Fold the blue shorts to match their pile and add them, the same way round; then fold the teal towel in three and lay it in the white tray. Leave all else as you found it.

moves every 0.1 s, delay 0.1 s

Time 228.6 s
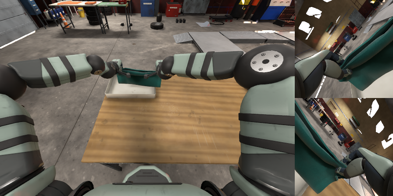C550 R518594382500590544500456590004t513524605i518541605m501541607r489538602e560531293 L462595383500590544500544410006t513475605i518456606m502458606r490461603e416539290 E500550

B504523501
B502514501
hold
hold
hold
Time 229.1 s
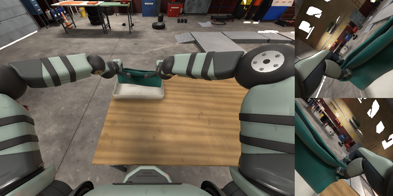C550 R518594382500590544500456590004t513524605i518541605m501541607r489538602e562531293 L462595383500590544500544410006t513475605i518456606m502458606r490461603e418538290 E500550

hold
hold
hold
hold
hold
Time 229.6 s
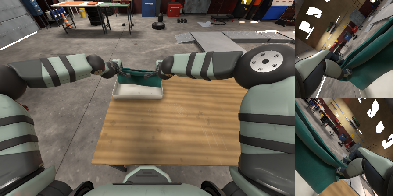C550 R518594382500590544500456590004t513524605i518541605m501541607r489538602e561531293 L462595383500590544500544410006t513475605i518456606m502458606r490461603e417539290 E500550

hold
hold
hold
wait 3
R500499502501500500500 L500499502501500500500
R499499507 L499499507
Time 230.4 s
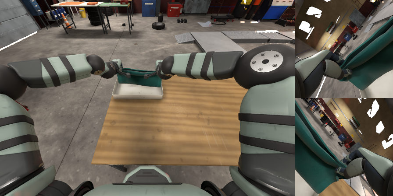C550 R517594383500590545500455590004t513524605i518541605m501541607r489538602e561531293 L461595384500590544500544410006t513475605i518456606m502458606r490461603e417539290 E500550

R498500513502500500500 L498500512502500500500
R498500517503500500500 L498501517504500500500
R497500521504501500500 L497502521504500500500
R497500523505501500500 L497502523504500500500
R497500524505500500500 L497502524505500500500
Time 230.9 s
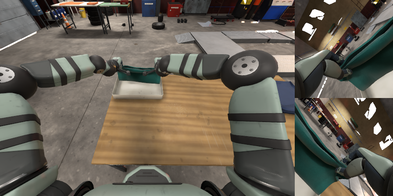C550 R516594394501587550500450587004t513524605i519541605m501541607r489538602e556537297 L460596395500587550500550413006t513475605i518456606m502457606r490461603e420543294 E500550

R498501524505500500500 L497503524506500501500
R498503523506500501500 L498505523506500501500
R498506523506500501500 L498506523506500500500
R498509524506500500500 L498509523506500500500
R499512523506500500500 L498511522506500500500
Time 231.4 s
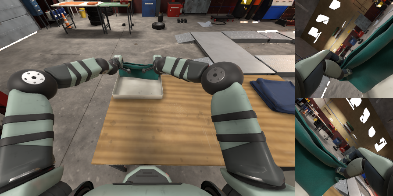C550 R514597407500582557500443582004t513525605i519541605m501541607r489538602e549548302 L458599408500582557499557418006t513475605i518455606m502457606r490460603e426551300 E500550

R499515519506500500500 L499514520506500500500
R500516516505500500500 L499515517505500500500
R501516512504500500500 L500516512504500500500
R501516508503500500500 L501516508503500500500
R501513505 L500513505
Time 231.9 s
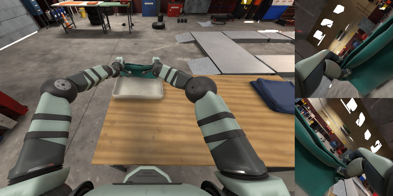C550 R514606416500577563500437577004t513525605i519541605m501541607r489538602e543562305 L458608417500577563499563423006t513474605i518455606m502457606r490460603e433562304 E500550

R501509502502500500500 L501508502502500500500
hold
L501500498
hold
L500499498
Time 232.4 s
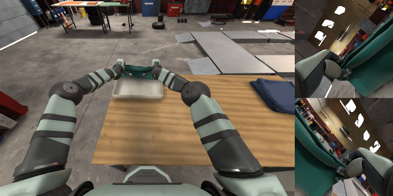C550 R514609417500576565500435576004t513525605i519542605m501541607r489538602e542565306 L458611418500576564499564424006t513474605i518455606m502457606r490460603e434565305 E500550

hold
hold
hold
R502499497 L500498498
hold
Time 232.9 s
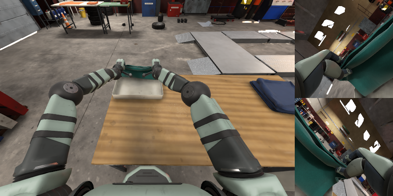C550 R514609417500576565500435576004t514525605i519542605m501541607r489538602e543565306 L458611418500577564499564423006t513474605i518455606m502457606r490460603e434565305 E500550

hold
hold
hold
hold
hold
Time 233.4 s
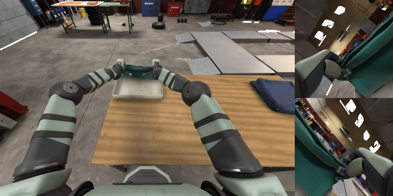C550 R514609417500576565500435576004t514525605i519542605m501541607r489538602e543565306 L458611418500577564499564423006t513474605i518455606m502457606r490460603e434564305 E500550

hold
hold
hold
hold
hold
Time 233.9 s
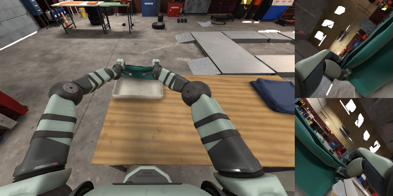C550 R514609417500576565500435576004t514525605i519542605m501541607r489538602e543565306 L458611418500577564499564423006t513474605i518455606m502457606r490460603e434564305 E500550

hold
L500501498
R500500497 L499503497
R499502496499500500500 L499506496500500500500
R499503495 L499509496499500500500
R500504492499500500500 L499510494
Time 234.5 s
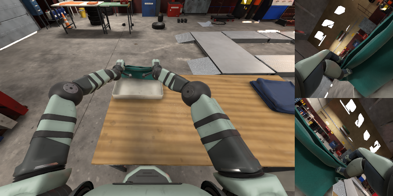C550 R513610417500577564500436577004t514525605i519541605m501541607r489538602e543565306 L458614418500577564500564423006t513474605i518455606m502457606r490460603e433566305 E500550

R501504490499500500500 L500509491499500500500
R501504486498500500500 L500508487498500500500e492502498
R501504482497500500500 L500507484497500500500
R501505480 L500506483497500500500
R501506481498500500500 L501505484498500500500
